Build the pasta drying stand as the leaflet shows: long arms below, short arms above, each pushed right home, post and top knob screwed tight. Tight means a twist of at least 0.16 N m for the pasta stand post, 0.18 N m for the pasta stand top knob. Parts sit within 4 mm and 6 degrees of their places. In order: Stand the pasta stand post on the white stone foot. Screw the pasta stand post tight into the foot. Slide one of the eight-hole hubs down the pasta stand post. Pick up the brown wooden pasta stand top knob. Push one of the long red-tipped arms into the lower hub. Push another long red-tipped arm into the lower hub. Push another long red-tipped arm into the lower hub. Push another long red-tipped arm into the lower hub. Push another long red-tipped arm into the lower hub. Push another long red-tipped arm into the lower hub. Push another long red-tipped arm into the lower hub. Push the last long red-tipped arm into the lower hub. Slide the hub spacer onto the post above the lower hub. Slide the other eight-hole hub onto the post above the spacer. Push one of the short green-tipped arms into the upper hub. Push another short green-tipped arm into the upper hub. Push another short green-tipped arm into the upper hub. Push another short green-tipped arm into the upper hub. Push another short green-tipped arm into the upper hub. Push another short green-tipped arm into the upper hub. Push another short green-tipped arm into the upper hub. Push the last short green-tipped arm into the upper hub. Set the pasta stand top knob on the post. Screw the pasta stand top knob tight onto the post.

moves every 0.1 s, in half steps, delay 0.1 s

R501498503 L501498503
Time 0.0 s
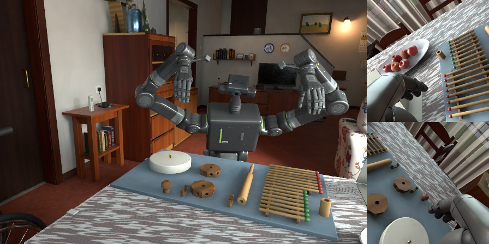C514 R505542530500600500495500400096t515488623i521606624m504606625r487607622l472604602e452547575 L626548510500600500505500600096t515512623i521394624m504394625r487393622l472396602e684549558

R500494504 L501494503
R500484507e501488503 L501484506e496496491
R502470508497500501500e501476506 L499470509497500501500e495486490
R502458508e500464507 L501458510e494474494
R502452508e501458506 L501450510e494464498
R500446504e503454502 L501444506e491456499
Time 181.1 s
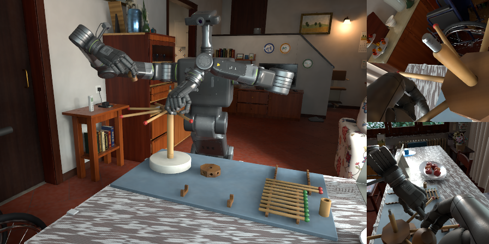C514 R450515503552576538567492426030t515525624i523570625m506569625r490543556l478542551e408512572 L496554490503600492590501544007t517469607i518440607m507455563r490457556l478460553e594520504

Rt500512498i500495499 Li500498500r500503505
Lm499500506r500501506l500500503
Lm499500506l500500503
L502494501r500499503
L502476501m500500502r500500502
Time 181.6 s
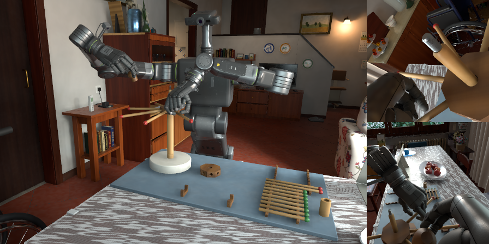C514 R450515503552576538567492426030t515525625i524570625m506569625r490543556l478542551e408512572 L496554490503600492590501544008t518469606i518437608m506456573r490460564l478461559e594520504

L509456501m500500501
L535448496496496507500
L570458490493492515500
L603492480489488521500e621520530
L623526474489484524500e647538548
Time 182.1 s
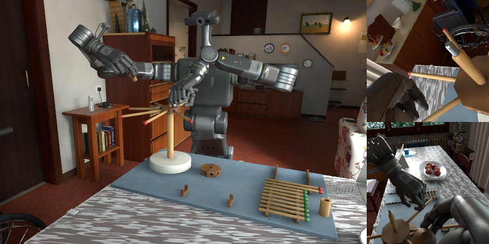C514 R450515503552576538567492426030t515525625i524570625m506569625r490543556l478542551e408512572 L504545489498599489588507547008t518469606i518437608m506456574r490460566l478461559e607519506

L627552472489484524500
L625564468490482522500
L616570467493482519500
L615572464495480516500
L614574466496480514500
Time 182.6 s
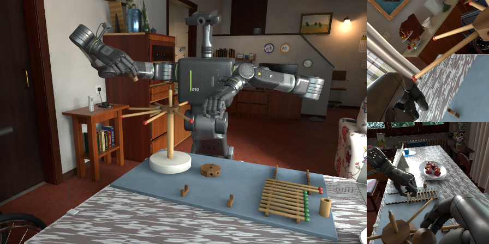C514 R450515503552576538567492426030t515525625i524570625m506569625r490543556l478542551e408512572 L533559481482596479577527558008t518469606i518437608m506456574r490460566l478461559e639530525

L614574466494478513500
L611574467495476511500
L611574467499476509500
L613574468500474507500
L612572469500474504500
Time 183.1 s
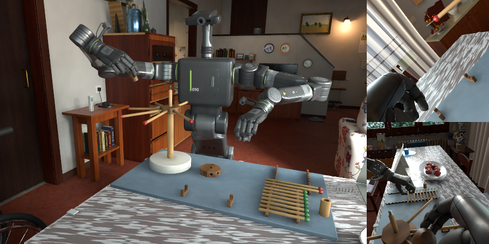C514 R450514503552576538567492426030t515525625i524570625m506569625r490543556l478542551e408512572 L560577472477593473561536571008t518469606i518437608m506456574r490460566l478461559e654531544

L612574474501472503500
L610574475502470501500
L608574479501470498500
L601574483499472497500
L576568492499478497500
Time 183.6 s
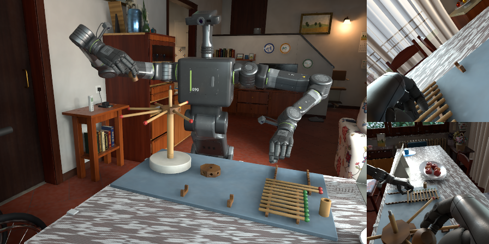C514 R451514503552576538567492426030t515525625i524570625m506569625r490543556l478542551e408512572 L587596465483593468542536583008t518469606i518437608m506456574r490460566l478461559e658530552

L547554497501488498500
L522532500501494498500
hold
hold
hold
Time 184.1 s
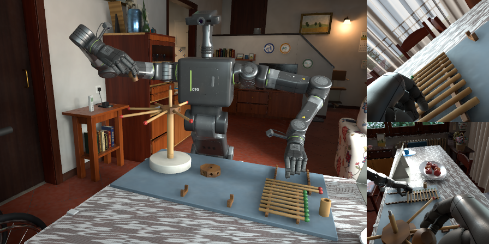C514 R450514503552576538567492426030t515525625i524570625m506569625r490543556l478542551e408512572 L597606464487594468536535587008t518469606i518437608m506456574r490460566l478461559e658532553

hold
hold
L496498502
L494496501
hold
hold
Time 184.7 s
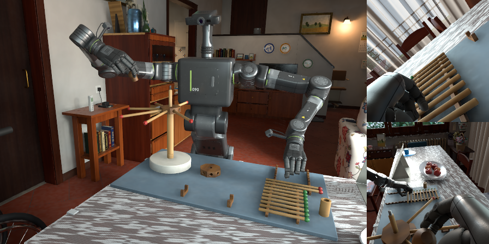C514 R450514503552576538567492426030t515525625i524570625m506569625r490543556l478542551e408512572 L596605464487594468535535587008t518469606i518437608m506456574r490460566l478461559e658533552

hold
L499514502t500498500i500502500e497502493
L498528503500502500500i500502499
L498534503i500502500
L501530503i500502500
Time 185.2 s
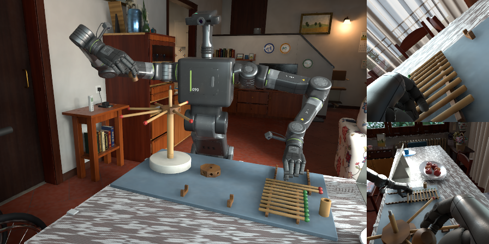C514 R450515503552576538567492426030t515525625i524570625m506569625r490543556l478542551e408512572 L596610464486594468536535586005t518467606i518438607m506456574r490460566l478461559e657534551

Li500501500
L499506502t500499499i500502499
Lt500500501i500499501
hold
Lt500501501
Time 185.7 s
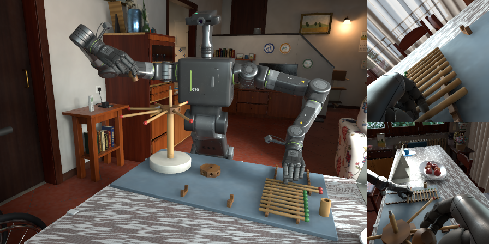C514 R451514503552576538567492426030t515525625i524570625m506569625r490543556l478542551e408512572 L596612464486594468536535586004t518467606i518439607m506456574r490460566l478461559e657536551

Lt500496500i500504501
Lt500495500
Li500504501
Lt500502500i500500499
Lt500500498i500502498m500500499
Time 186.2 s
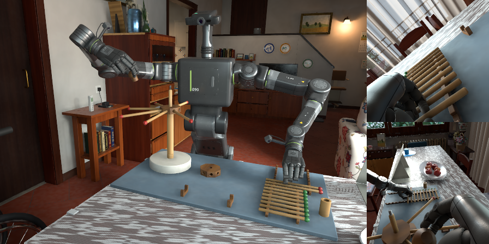C514 R450514503552576538567492426030t515525625i524570625m506569625r490543556l478542551e408512572 L596612464486594467536535586001t517465607i518442607m506456574r490460566l478461559e657536551

Lt501497497i501505497m500500497r500500497l501499498
Lt501495497
Lm500500497r500500497l501499497
Lt500495498m500500497r500500497
Lm500500497l500500498
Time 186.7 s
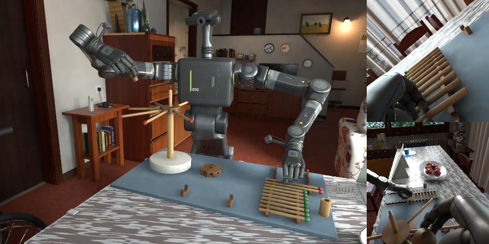C514 R450514503552576538567492426030t515525625i524570625m506569625r490543556l478542551e408512572 L596612464486594468536535586000t518464605i519444606m506456570r490460562l479460556e657536551

Li501504499m500500497r500500497l500500498
Lm500500497l500500498
L501486503t501495498m500500497r500499497l500499498
L501466503
L484440506t501494497i501505498m500499497r500499498l500499498
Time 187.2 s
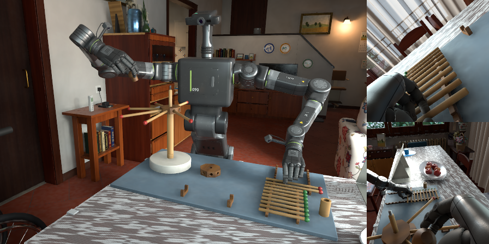C514 R451515503552576538567492426030t515525625i524570625m506569625r490543556l478542551e408512572 L596608464486594468536535586000t518464606i519444607m506456565r490459558l478459553e657534551

L458422518499500497500
L429416533502500497500
L404420546503502495500i500505498r500499499l500499499
L390426553504502493500
L382428555507500493500
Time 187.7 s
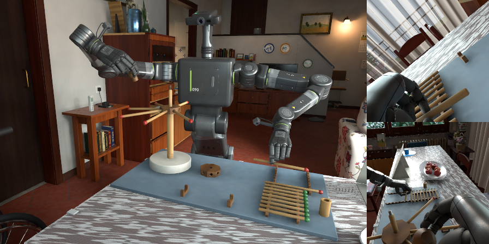C514 R450514503552576538567492426030t515525625i524570625m506569625r490543556l478542551e408512572 L579592472489595469538533587000t518464606i519444607m506455563r490458556l478458551e657531549

L379428556510500492500r499499499
L381428557511498490500e436536414
L382428555511498490500
L386424553514496490500
L386420553516496489500
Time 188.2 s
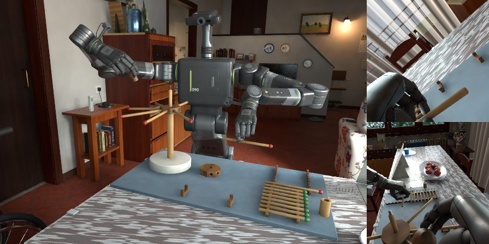C514 R450515503552576538567492426030t515525625i524570625m506569625r490543556l478542551e408512572 L550575485496597478538522590000t518463605i519444608m506455563r490457556l478458551e640540529

L388416550517496487500e351492388
L388414545519494488500e339470400
L390414542519494488500e342434416
L402426539518494490500e363412439
L421454531514496492500t500495499i501506497e399416464
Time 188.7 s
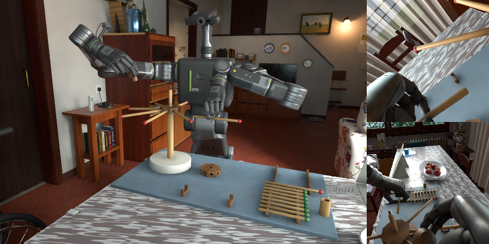C514 R450515503552576538567492426030t515525625i524570625m506569625r490543556l478542551e408512572 L521554497507600494535503593000t518463605i519444608m506455563r490457556l478458551e604530506

L449480520509496496500e440446483
L477492509
hold
Rt501512497i499495499 L504498500
hold
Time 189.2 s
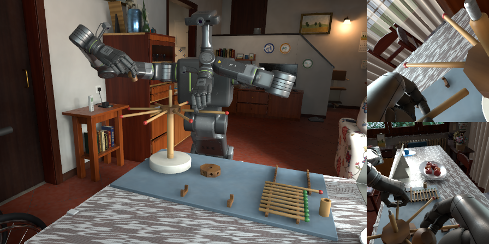C514 R450514503552576538567492426030t515525625i524570625m506569625r490543556l478542551e408512572 L517553499508600497534500594000t518463606i518444608m506455563r490457556l478458551e596523504

Li501506496l501501501
hold
hold
Lt501495498l501501501
hold
hold
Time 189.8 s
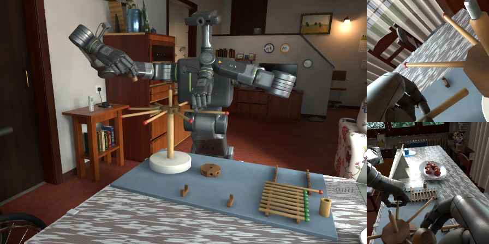C514 R450515503552576538567492426030t515525625i523570625m506569625r490543556l478542551e408512572 L517553499508600497534500594000t518463606i519444608m506455563r490457556l478459552e596523504

hold
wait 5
L504498500
hold
L504498500
hold
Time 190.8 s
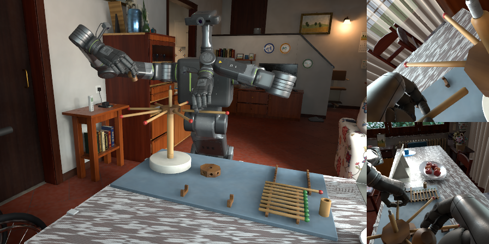C514 R450515503552576538567492426030t515525625i523570625m506569625r490543556l478542551e408512572 L517553499508600497534500594000t518463606i519444608m506455563r490457556l478459552e596523504

L503498502
hold
L501496503
L496494500498504499500e496488500
L489494502e491478499
L481496507e482476498
L475498513e476474497
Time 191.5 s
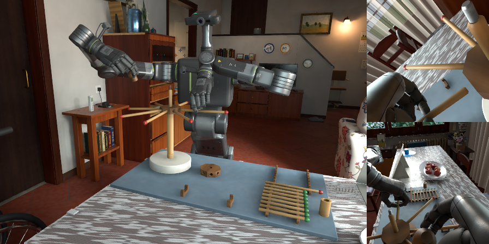C514 R450514503552576538567492426030t515525625i523570625m506569625r490543556l478542551e408512572 L515552499508600496536501593000t518463606i519444608m506455563r490457556l478459552e595520504

L471500515e471466498
L471500512e471472498
L473498513e469480500
L480500506500506500500e484494499
L488498492500518500500e507502500
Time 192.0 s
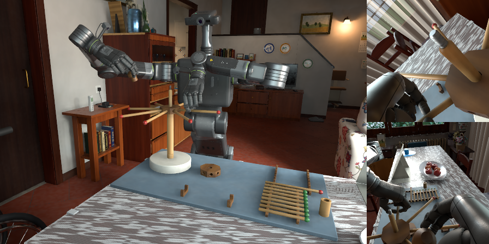C514 R450514503552576538567492426030t515525625i523570625m506569625r490543556l478542551e408511572 L508552502509600496537500593000t517463606i519444608m506455563r490457556l478459552e588514503

L491498480502534501500
L486498474500546500500
L479498470499554502500e529526502
L476498471499556502500
L472496473499556502500
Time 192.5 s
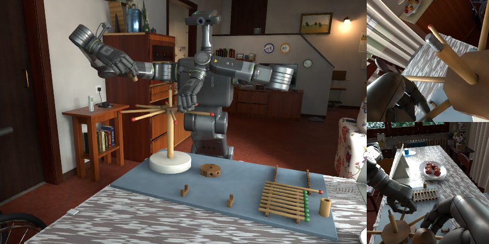C514 R450515503552576538567492426030t515525625i523570625m506569625r490543556l478542551e408512572 L503552494506600494572500570000t517463606i519444608m506455563r490457556l478459552e594519504

L472496477499554502500
L473498483499548502500
L477498488499540502500
L481498493500532500500
L486498496500524500500
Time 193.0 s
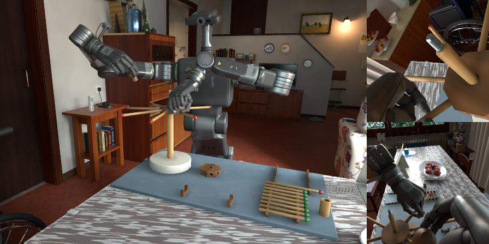C514 R450515503552576538567492426030t515525625i523570625m506569625r490543556l478542551e408512572 L496552490504600492591500541000t517463606i519444608m506455563r490457556l478459552e594521504

L492498497500514500500
L497496501499506502500
L502498504499500502500
L507500504500494500500
L508502505500492500500
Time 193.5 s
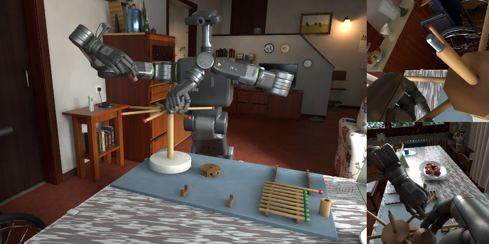C514 R450515503552576538567492426030t516525625i523570625m506569625r490543556l478542551e408512572 L496553490503600492593501537000t517463606i519444608m506455563r490457556l478459552e594522504

L507504504
L503504502
hold
hold
hold
